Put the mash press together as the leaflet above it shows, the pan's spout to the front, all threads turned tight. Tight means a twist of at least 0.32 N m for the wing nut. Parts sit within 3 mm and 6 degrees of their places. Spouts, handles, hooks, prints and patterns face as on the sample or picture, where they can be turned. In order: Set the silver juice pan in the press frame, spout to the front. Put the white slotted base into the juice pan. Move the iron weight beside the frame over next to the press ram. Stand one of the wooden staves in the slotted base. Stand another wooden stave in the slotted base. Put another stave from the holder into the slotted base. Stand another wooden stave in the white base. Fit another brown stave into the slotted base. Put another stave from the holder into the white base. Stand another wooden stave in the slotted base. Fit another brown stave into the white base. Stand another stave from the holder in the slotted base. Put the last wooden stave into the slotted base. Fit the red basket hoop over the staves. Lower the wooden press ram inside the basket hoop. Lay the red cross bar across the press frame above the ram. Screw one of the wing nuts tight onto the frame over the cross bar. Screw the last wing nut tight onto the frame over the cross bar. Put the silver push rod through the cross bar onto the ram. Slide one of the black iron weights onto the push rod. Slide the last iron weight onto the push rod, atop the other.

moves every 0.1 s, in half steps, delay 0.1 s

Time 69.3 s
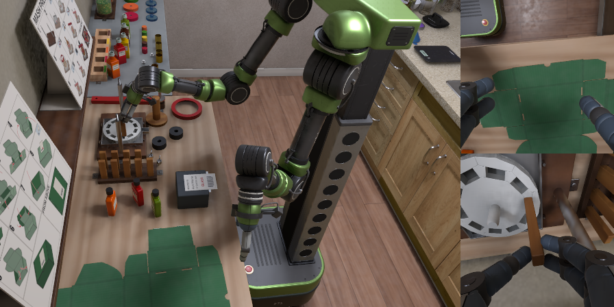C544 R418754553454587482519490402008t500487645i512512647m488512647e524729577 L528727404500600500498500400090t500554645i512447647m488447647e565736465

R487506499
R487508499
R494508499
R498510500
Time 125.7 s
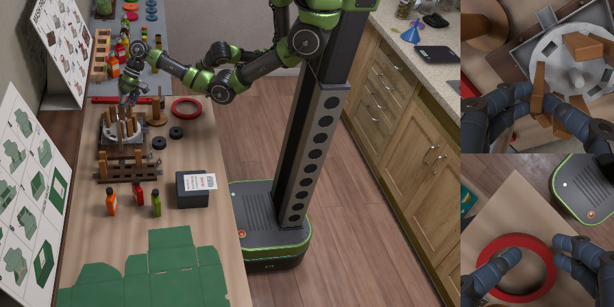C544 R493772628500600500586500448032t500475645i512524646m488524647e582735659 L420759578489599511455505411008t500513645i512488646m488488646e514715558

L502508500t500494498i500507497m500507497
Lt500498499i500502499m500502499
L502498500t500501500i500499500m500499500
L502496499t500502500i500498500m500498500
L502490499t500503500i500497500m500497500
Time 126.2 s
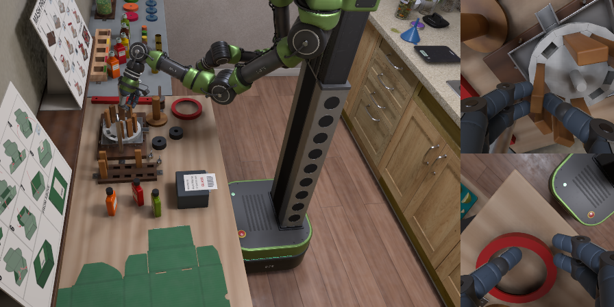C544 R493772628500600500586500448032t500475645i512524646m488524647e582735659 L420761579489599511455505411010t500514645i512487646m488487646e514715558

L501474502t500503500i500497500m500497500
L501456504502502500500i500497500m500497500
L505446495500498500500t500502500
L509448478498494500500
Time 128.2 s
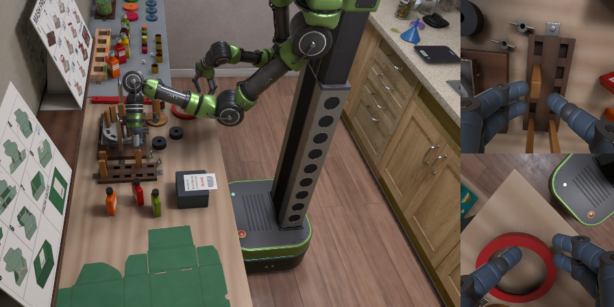C544 R493772628500600500586500448032t500475645i512524646m488524647e582735659 L437761521500600500516500401019t500519645i512482646m488482646e519723537

L502530502
hold
hold
hold
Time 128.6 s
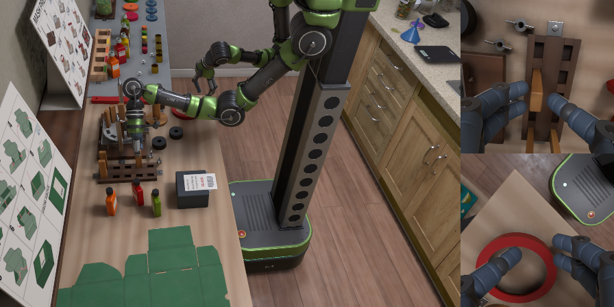C544 R493772628500600500586500448032t500475645i512524646m488524647e582735659 L437767521500600500516500401019t500519645i512482646m488482646e520723537

hold
L502500500502502500500t500497500i500504500m500504500
L500502502m500505500
Lt500496500i500504500
Lt500496500i500505500m500505500
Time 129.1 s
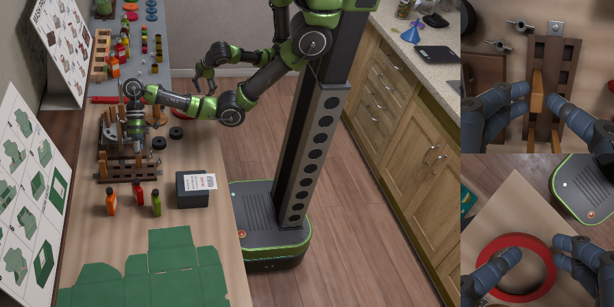C544 R493772628500600500586500448032t500475645i512524646m488524647e582735659 L437767521500600500515500401015t500517645i512485646m488485647e520723537

Lm500505500
L502496500t500501500i500502500m500505500
L504486501t500497499i500502499m500502499
L504474499t500492497i500505498m500504498
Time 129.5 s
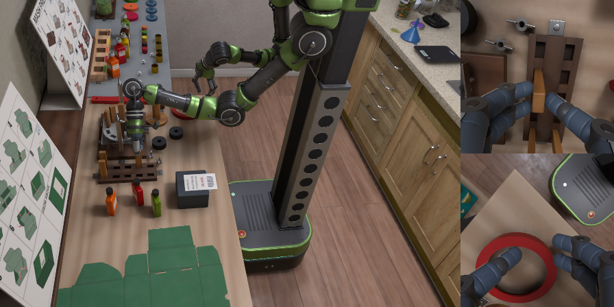C544 R493772628500600500586500448032t500475645i512524646m488524647e582735659 L437767522500600500515500401011t500516645i512487647m488489647e520723537

L502466498t500488495i500507497m500506497
L502464498t500490496m500507497
L502474500t500490496i500508497m500508496
L502484500t500491497
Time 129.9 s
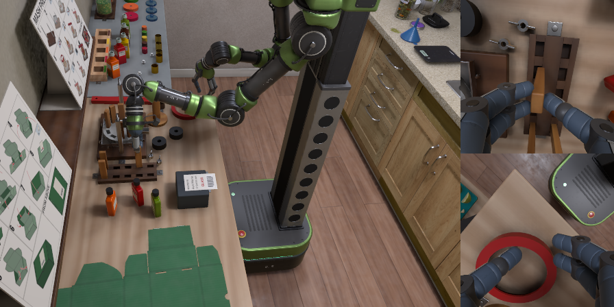C544 R493772628500600500586500448032t500475645i512524646m488524647e582735659 L437763522500600500515501401008t500513644i512488646m488488647e520723537

Lm500508497
L500494500
L498480510500506500500
L494462519500512500500
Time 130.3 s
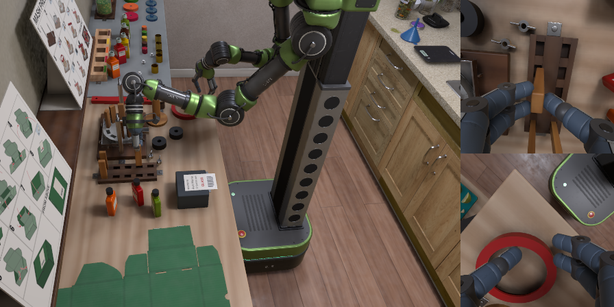C544 R493772628500600500586500448032t500475645i512524646m488524647e582735659 L437761522500600500515500401008t500513645i512488646m488488646e519722537

L489450530500518500500
L488446536500520502500
L485448540500524502500
L485450540500524502500
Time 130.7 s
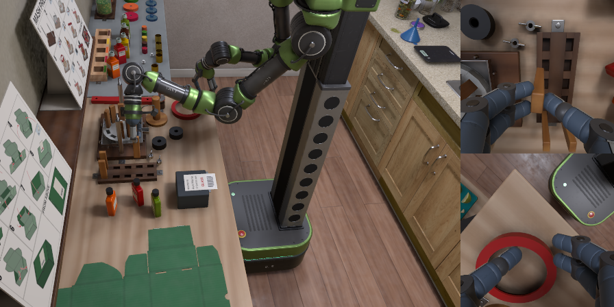C544 R493772628500600500586500448032t500475645i512524646m488524647e582735659 L435754526500600500505500400008t500513645i512488646m488488646e518721539

L484450542502526502500
L484452542502526502500
L481452545501528504500
L481454545501528504500
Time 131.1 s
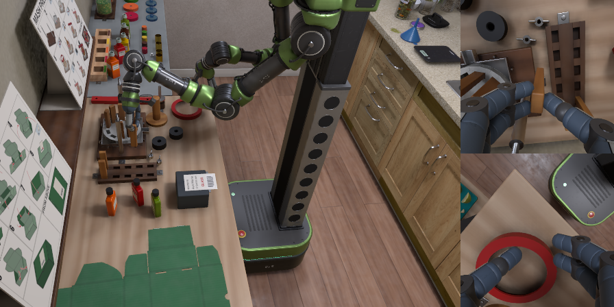C544 R493772628500600500586500448032t500475645i512524646m488524647e582735659 L431745534498600501489501401008t500513645i512488646m488488647e515719542

L481454545501528504500
L481456545501528502500
L479456546501528504500
L479458548501530504500
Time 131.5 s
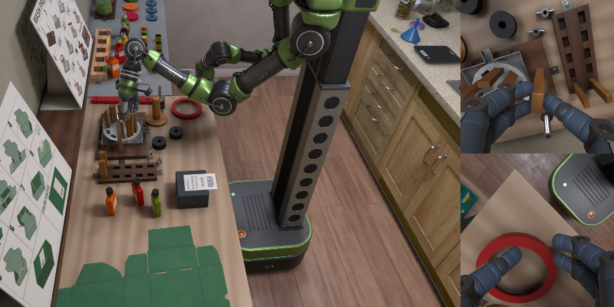C544 R493772628500600500586500448032t500475645i512524646m488524647e582735659 L428739541497600502475501403008t500513645i512488646m488488647e513717545

L478460550503532505500
L476464550503532505500
L473472553503536505500
L469482556503538505500
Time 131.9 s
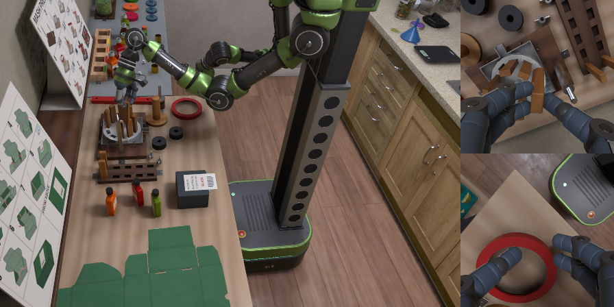C544 R493772628500600500586500448032t500475645i512524646m488524647e582735659 L424732550495600504455501411008t500513645i512488646m488488647e511714549

L465498554503540505500
L464514551501542504500
L464532539499540504500
L467544527497540503500
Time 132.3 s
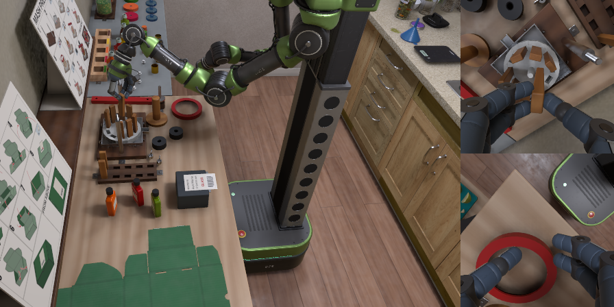C544 R493772628500600500586500448032t500475645i512524646m488524647e582735659 L418733558494600506438501422008t500513645i512488646m488488647e509713551

L470554514497536503500
L472558504495534503500
L472560498496530501500
L472560496494528501500
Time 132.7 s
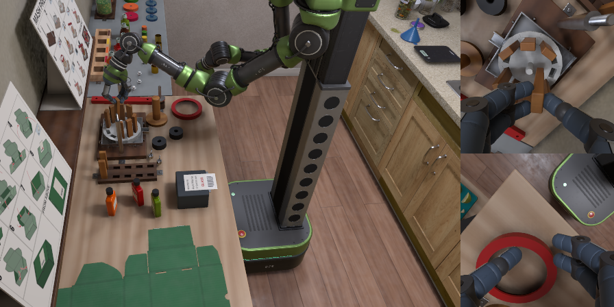C544 R493772628500600500586500448032t500475645i512524646m488524647e582735659 L413742561494600505423498436008t500513645i512488646m488488647e510713551

L470558495495526497500
L466554494495526495500
L457544492498522491500
L455536492498518489500
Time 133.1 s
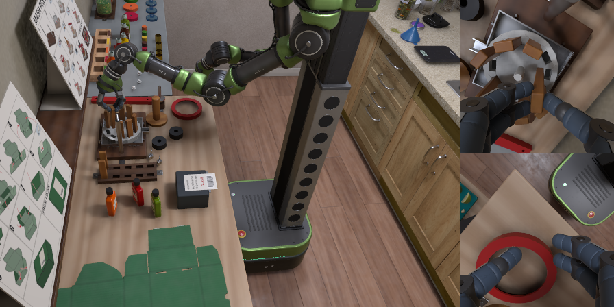C544 R493772628500600500586500448032t500475645i512524646m488524647e582735659 L407751560497600502414499449008t500513645i512488646m488488647e508711550

L464520494500512492500
hold
hold
hold
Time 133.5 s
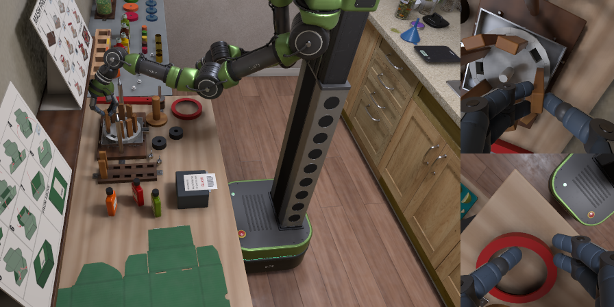C544 R493772628500600500586500448032t500475645i512524646m488524647e583735659 L401755559502600502411503455008t500513645i512488646m488488647e501704550

hold
L502498499
L500500500
L496502501501500496500
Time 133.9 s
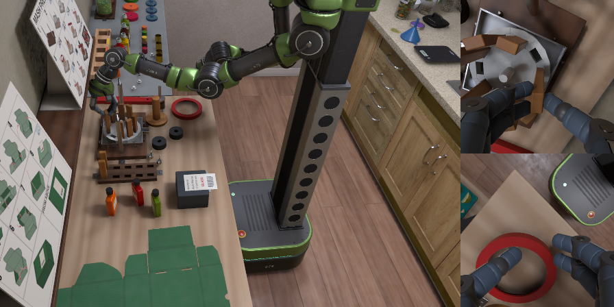C544 R494772628500600500586500448032t500475645i512524646m488524647e583735659 L402755559502600502411503455008t500513645i512488646m488488647e501704550

L495502503
L498502501
L502506500
L502508500
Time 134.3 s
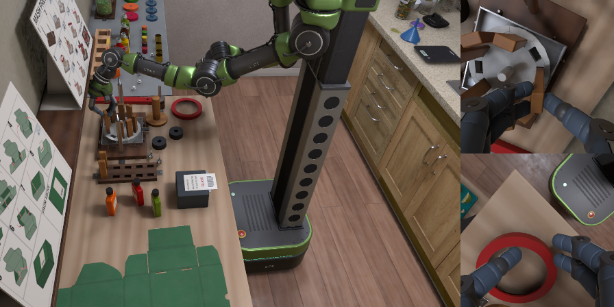C544 R493772628500600500586500448032t500475645i512524646m488524647e582735659 L401756560504600502411505455008t500513645i512488646m488488647e499702550

L502510500
L502512498
L502510499
hold
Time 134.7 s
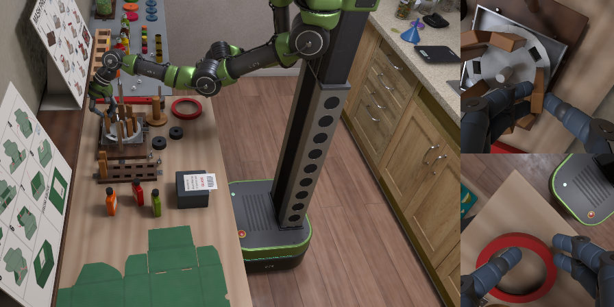C544 R493772628500600500586500448032t500475645i512524646m488524647e583735659 L401758560504600502411505455008t500513645i512488646m488488647e499701550

hold
hold
hold
L502510498
L502518500
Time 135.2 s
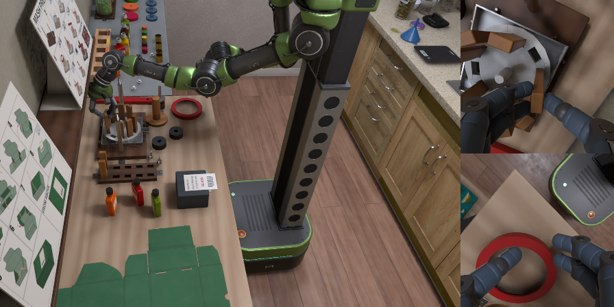C544 R493772628500600500586500448032t500475645i512524646m488524647e583735659 L401759560504600502411504455008t500513645i512488646m488488647e499702550

L502518500
Lt500494498i500507498m500507498
L502500500t500498499i500502499m500502499
L504496499t500501500i500499500m500499500
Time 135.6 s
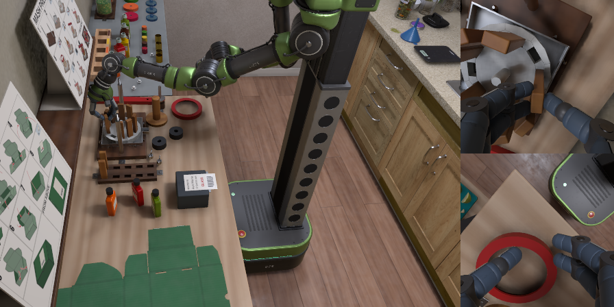C544 R493772628500600500586500448032t500475645i512524646m488524647e582735659 L400761560504600502411504455008t500513645i512488647m488488647e499701550

L504494499t500502500i500498500m500498500
L502490499t500503500i500497500m500497500
L500472502499502498500t500503500i500497500m500497500
L500454502i500496500m500496500
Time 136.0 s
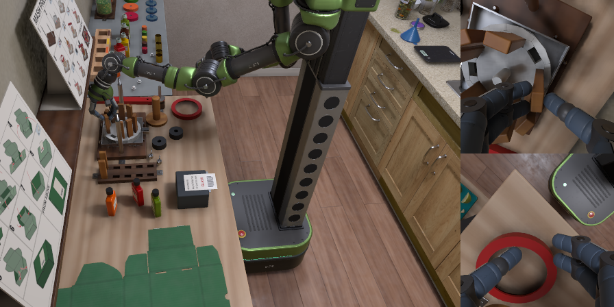C544 R493772628500600500586500448032t500475645i512524646m488524647e582735659 L400760560504600502411505455015t500517645i512485647m488485647e499701550

L517452496501496504500
L538464486503486513500t500501500
L556476470504470519500
L555478455505458522500
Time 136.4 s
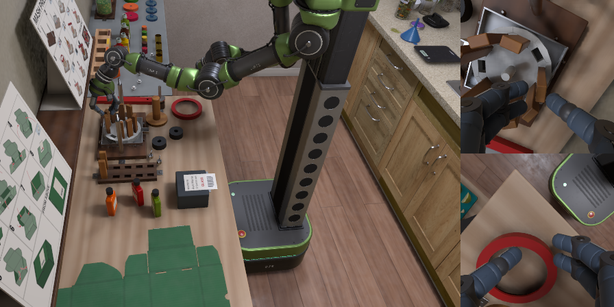C544 R493772628500600500586499448032t500475645i512524646m488524647e583735659 L403754559500600503413502451019t500518645i512482647m488482647e502704550

L541482438507444522500
L521490425508434518500
L500508420509426514500
L480526419508422510500
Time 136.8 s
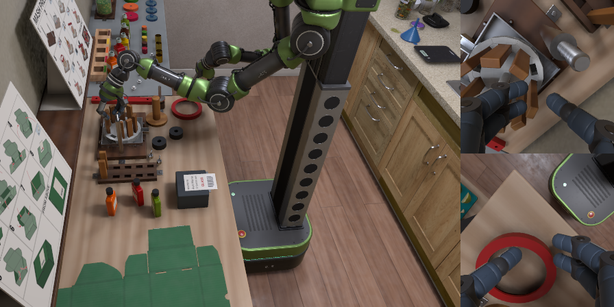C544 R494772628500600500586500448032t500475645i512524646m488524647e582735659 L409751549487599505432495426019t500518645i512482647m488482647e511715547

L463538422509422504500
L454538422510426500500
L466532414512434503500
L487522405513442507500
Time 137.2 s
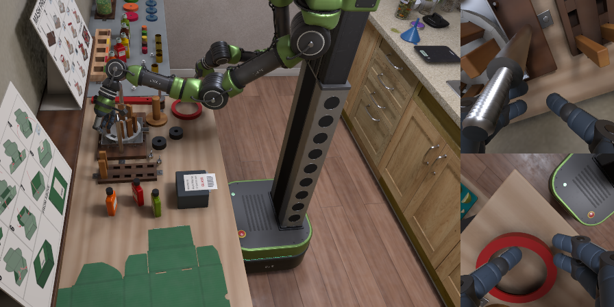C544 R493772628500600500586500448032t500475645i512524646m488524647e582735659 L403757536483598504470499405019t500518645i512482647m488482647e505710543

L513504388514448509500
L532486378514452511500
L540478382512458511500
L539482394510464510500
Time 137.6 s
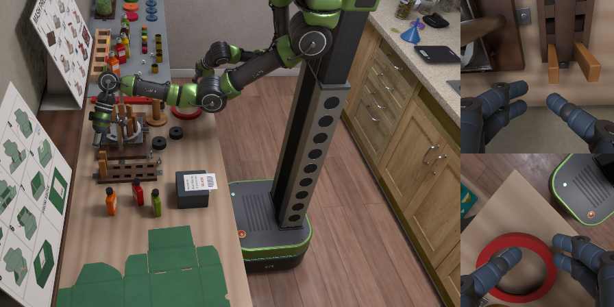C544 R493772628500600500586500448032t500475645i512524646m488524647e583735659 L404758518476597506500506400019t500518645i512482647m488482647e503708536

L529498418506474508500
L521518443505482505500
L513534472
L506544493
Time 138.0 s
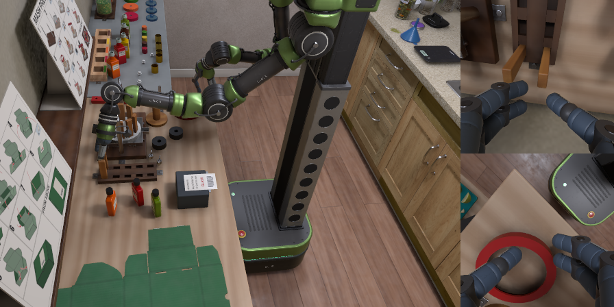C544 R494772628500600500586500448032t500475645i512524646m488524647e583735659 L408758505471596506514510402019t500518645i512482647m488482647e507712529

L502544502498500500500
L502542502
L502528500
L502514500
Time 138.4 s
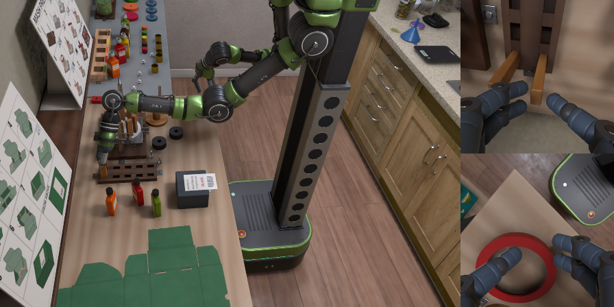C544 R493772628500600500586500448032t500475645i512524646m488524647e582735659 L408766505471596505515510402019t500518645i512482647m488482647e508712529

hold
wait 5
L500498502
hold
hold
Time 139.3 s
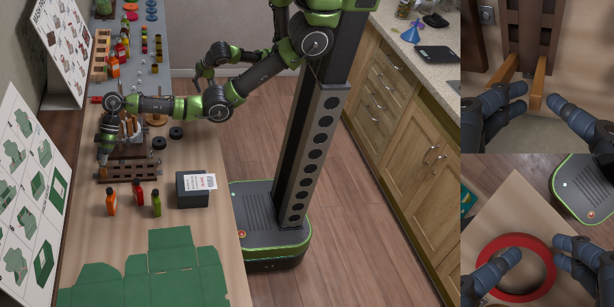C544 R493772628500600500586500448032t500475645i512524646m488524647e582735659 L408767505471596505515509402019t500518645i512482647m488482647e508712529

L502498500
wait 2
L504500501502500500500t500496501i500505500m500506500
L504504501
Lt500496500i500505500m500506500
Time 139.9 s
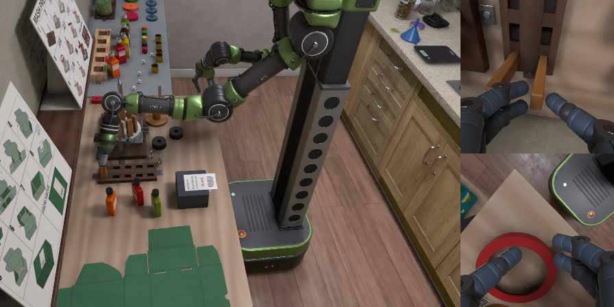C544 R493772628500600500586500448032t500475645i512524646m488524647e582735659 L408767505471596505515510402016t500517646i512484647m488485647e508712529

Lt500494500i500505500m500506500
Lt500499500i500505500m500501500
L504494499t500499499i500501499m500502499
L504474499502498500500t500495497i500504498m500505497
L504450499t500490496i500506497m500508497
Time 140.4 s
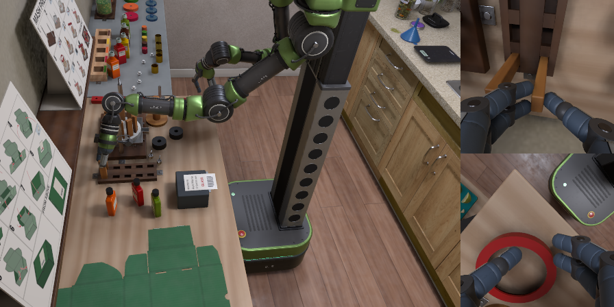C544 R494772628500600500586500448032t500475645i512524646m488524647e582735659 L408767505471596506514510402010t500515646i512488647m488488647e508713529

L503418505498504500500t500488495i500508497m500509497
L503398513492510498500
L500382525488518499500i500508497
L498380534486524499500
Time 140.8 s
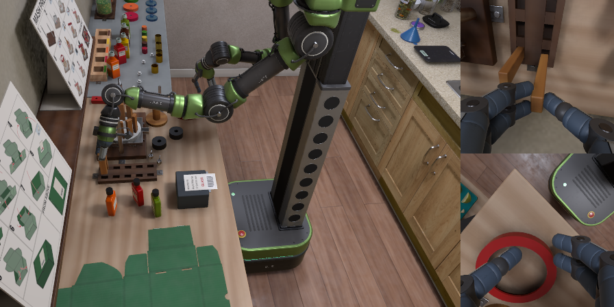C544 R493772628500600500586500448032t500475645i512524646m488524647e582735659 L409757506471596505513510401008t500513645i512488647m488489647e508712529

L495396550488528499500t500490496m500509496
L491420564492530500500
L488454588498532500500
L486482604502534500500
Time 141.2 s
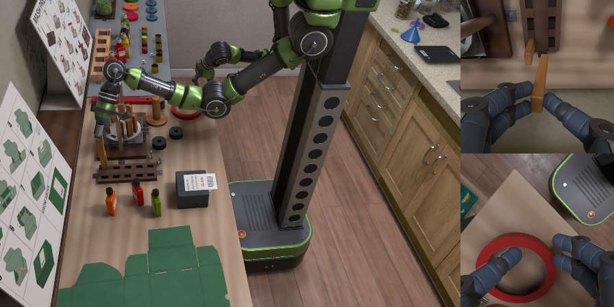C544 R493772628500600500586500448032t500475645i512524646m488524647e582735659 L408740513472596503499503400008t500513645i512488647m488489647e506711533

L489512621506538499500
L493534628508540500500
L503554628509542498500
L511566620509542498500
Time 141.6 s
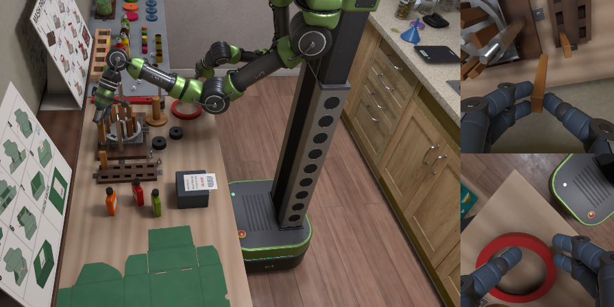C544 R493772628500600500586500448032t500475645i512524646m488524647e582735659 L405740531474596510478505403008t500513645i512488647m488489647e506711539

L514572598509538498500
L514568573507530497500
L511548542
hold
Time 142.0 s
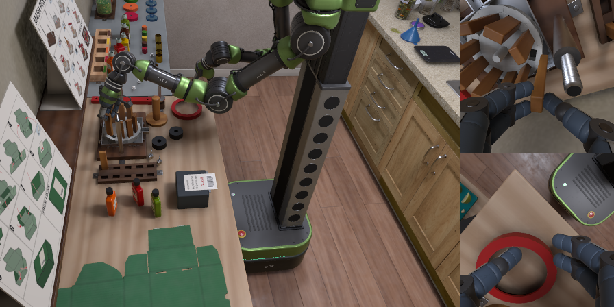C544 R493772628500600500586500448032t500475645i512524646m488524647e582735659 L407751549479596520458509410008t500513645i512488647m488489647e510714544

hold
L502500500502502500500
hold
hold
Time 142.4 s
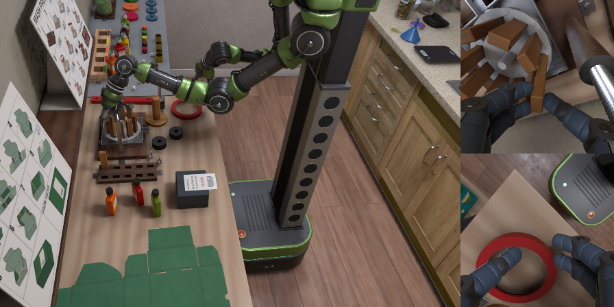C544 R493772628500600500586500448032t500475645i512524646m488524647e582735659 L407754552480596521455510412008t500513645i512488647m488489647e511715544

hold
L501502506498502502500
L501506515
L501510515498504502500
